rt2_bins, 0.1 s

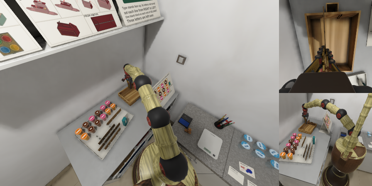R 850 18 934, 2 -4 -100, -89 -47 0, 2. Base. Camera 57 167 1748, 62 -21 -76, -32 -95 0

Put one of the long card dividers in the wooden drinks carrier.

0 128 128 124 128 128 128 255 128 128 128
